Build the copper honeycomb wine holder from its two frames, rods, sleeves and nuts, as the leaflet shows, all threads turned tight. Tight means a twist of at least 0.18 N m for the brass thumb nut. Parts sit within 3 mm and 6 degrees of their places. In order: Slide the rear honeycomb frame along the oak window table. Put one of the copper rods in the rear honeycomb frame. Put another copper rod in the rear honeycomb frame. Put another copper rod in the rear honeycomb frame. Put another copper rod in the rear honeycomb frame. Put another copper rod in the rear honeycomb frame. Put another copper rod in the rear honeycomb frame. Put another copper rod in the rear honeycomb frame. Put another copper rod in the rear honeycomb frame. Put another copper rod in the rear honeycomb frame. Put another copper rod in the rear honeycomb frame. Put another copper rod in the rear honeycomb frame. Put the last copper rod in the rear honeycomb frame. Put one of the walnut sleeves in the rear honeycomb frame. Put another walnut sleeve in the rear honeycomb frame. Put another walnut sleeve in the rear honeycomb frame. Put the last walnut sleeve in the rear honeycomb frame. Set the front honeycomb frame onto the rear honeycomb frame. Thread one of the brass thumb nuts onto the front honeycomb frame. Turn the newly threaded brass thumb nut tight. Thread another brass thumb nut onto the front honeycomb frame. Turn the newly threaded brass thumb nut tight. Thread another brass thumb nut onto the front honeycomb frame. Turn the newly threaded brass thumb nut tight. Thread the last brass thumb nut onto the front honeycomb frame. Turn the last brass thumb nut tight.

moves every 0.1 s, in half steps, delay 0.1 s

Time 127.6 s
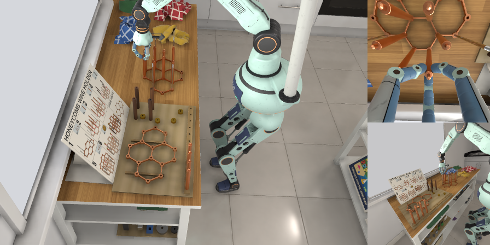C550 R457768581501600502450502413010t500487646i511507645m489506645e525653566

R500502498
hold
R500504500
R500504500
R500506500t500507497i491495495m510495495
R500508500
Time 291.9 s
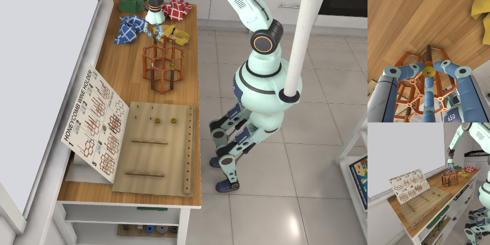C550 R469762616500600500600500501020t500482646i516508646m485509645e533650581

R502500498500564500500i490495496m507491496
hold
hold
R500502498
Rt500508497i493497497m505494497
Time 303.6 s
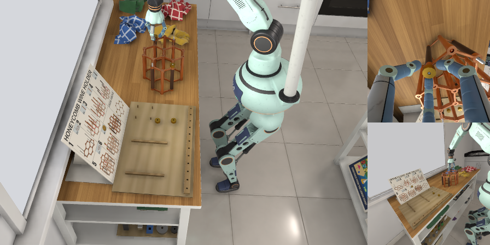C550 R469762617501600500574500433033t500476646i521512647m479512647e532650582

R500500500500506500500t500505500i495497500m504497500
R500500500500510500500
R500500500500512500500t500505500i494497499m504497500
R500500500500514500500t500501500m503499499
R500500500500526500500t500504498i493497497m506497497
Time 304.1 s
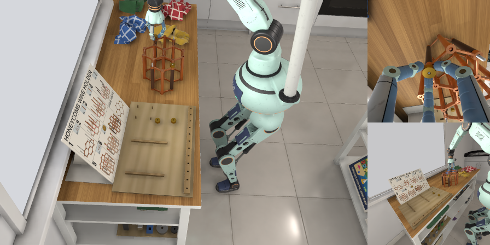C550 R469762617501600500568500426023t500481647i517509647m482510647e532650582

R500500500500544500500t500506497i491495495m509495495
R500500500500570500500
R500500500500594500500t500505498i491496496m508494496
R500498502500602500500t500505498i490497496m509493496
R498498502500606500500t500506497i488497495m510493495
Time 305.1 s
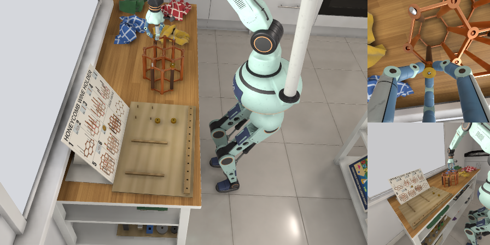C550 R469762617501600500419500442020t500483645i517507646m485510646e532651582

R498498502502606500500
R498498502502606500500
R500498502500606500500
R500500504500604500500
R500500504500606500500
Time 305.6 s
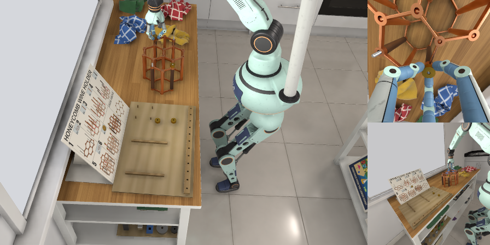C550 R469762616501600500407501536020t500482646i516507646m485509646e532651582

R500498504502606500500
R500498504502606500500
R500500502500604500500t500509497i485499494m510493495
R500500502500606500500
R502498502500606500500
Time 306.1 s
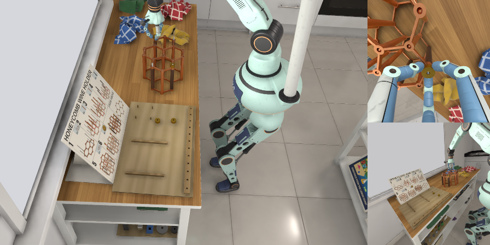C550 R469762617501600499480501598020t500482646i515507646m484509646e532651582

R502500502502604500500
R502500502502606500500
R502500502500606500500t500508496i488498494
R502500502500608500500
R502500502500604500500
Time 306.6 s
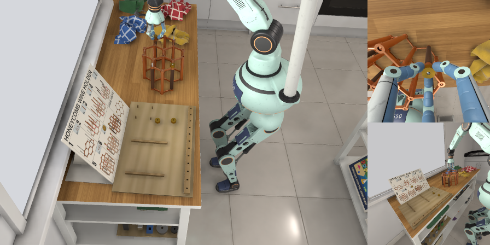C550 R469762617500600500572500569020t500482646i515508646m483509646e532651582

R502500500500604500500
R502500500500604500500m513494494
R500500500500604498500
R500498500500596498500
R500498500502562500500
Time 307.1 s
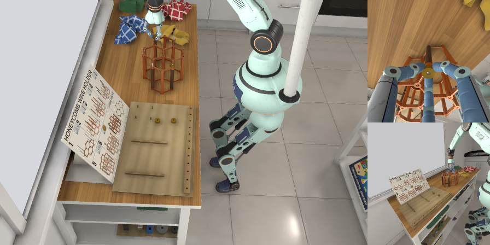C550 R469762617500600499598499480020t500483646i515508646m484510646e532651582

R500500500502522500500
hold
hold
R500498500500496500500t500505498i490498496m509494495
R500498500500490500500t500502500i497499499m503498499
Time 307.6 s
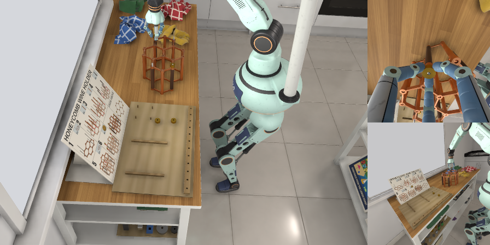C550 R469762617500600500596500472020t500483645i515508646m484510646e532651582

R500500500500478500500t500499500i501500500m499501500
R500500500500464500500t500497500i503501500m498502500
R500500500500434500500t500496500i504502500m497502500
R502500500500408500500t500497500
R502500500500396500500
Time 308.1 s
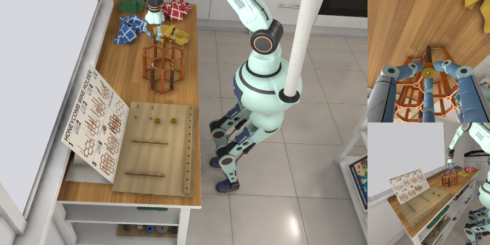C550 R469762617500600500598500521028t500479646i519510646m480512647e532650582

R500500500500392500500t500499500i502501500m499501500
R498500500500392500500t500498500
R500500500498392500500i501501500
R500500500498394500500i501501500
R500500500500392500500
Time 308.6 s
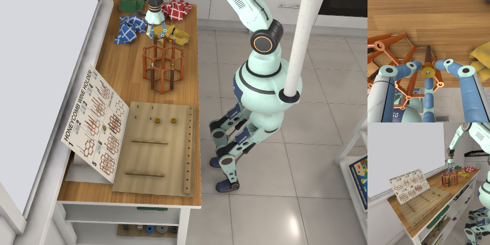C550 R469762617500600500534500594032t500476646i521512646m479512647e532651582

R500500500500392500500
R500500500500392500500t500499501
R500500500500392500500
R500500500500394500500
R500500500498392500500
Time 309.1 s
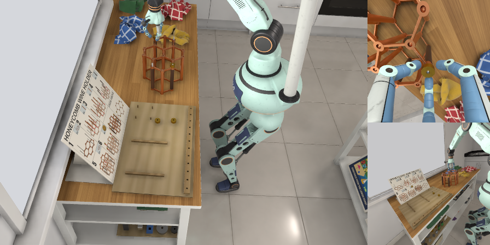C550 R469762617500600500439500579033t500475647i521512646m479512647e532650582

R500500500498392500500
R500500500500394500500
R500500500500392500500
R500500500500394500500
R500500500500394500500
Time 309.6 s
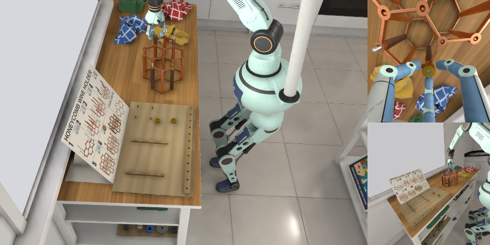C550 R469762617500600500401500490033t500475647i521512646m479512647e532651582

R500500500500392500500
R500500500500394500500
R500500500500394500500
R500500500500392500500
R500500500500392500500
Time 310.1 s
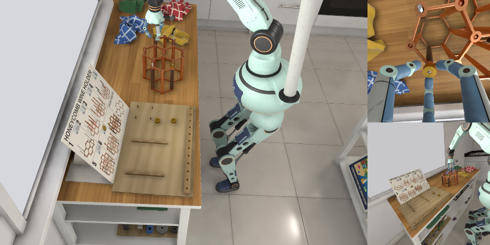C550 R469762617501600500456500410033t500475647i521512646m479512647e532651582

R500500500500392500500
R500500500500394500500
R500500500500394500500
R500500500500392500500
R500500500500400500500
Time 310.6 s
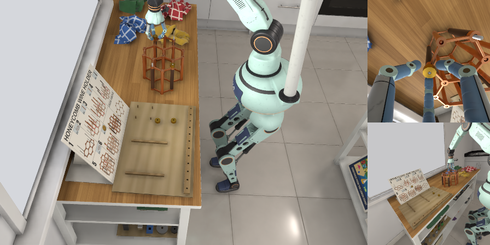C550 R469762617501600500553500415033t500475647i521512646m479512647e532651582

R500500500500438500500
R500500500500478500500
hold
hold
R500500500500506500500t500506500i496498500m505497500
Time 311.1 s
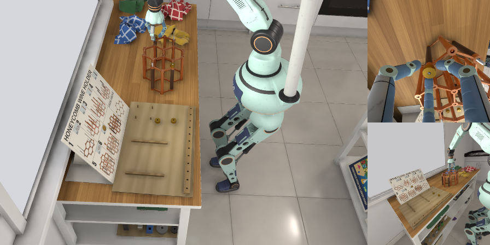C550 R469762617501600500575500433033t500475647i521512646m479512647e532651582

R502500500500510500500
R502500500500512500500t500506499i496498500
R500500500500514500500t500502499i499500500m502499499
R500500500500526500500t500504498i496498498m506496497
R500500500500544500500t500505498i494497497m508495496
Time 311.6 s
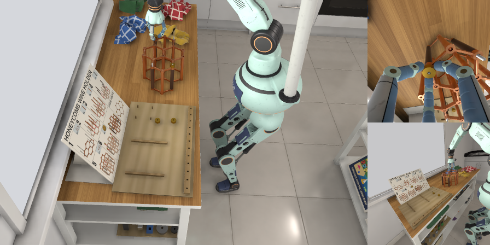C550 R469762617501600500564500423023t500481646i517510646m483511647e532651582

R500500500500570500500t500504498i496498498m506496497
R500500500500592500500t500504498i496498498m506496497
R500500500500602500500t500505498i494497498m506495497
R500500500500606500500t500506498i492497497m507494496
R500500500500606500500t500507497i491497496m508493495
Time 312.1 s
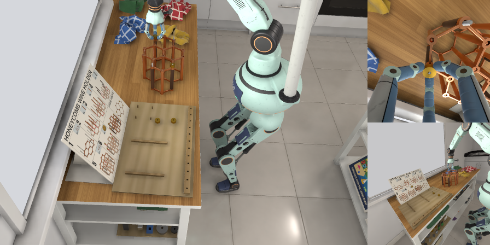C550 R469762617501600500485500401021t500482646i517509646m485510646e532651582

R500500500500604500500t500508497i490496495m509492495
R500500500500606500500t500508496i489496495
R500500500500606500500
R498500500500604500500m509492495
R498500502500606500500
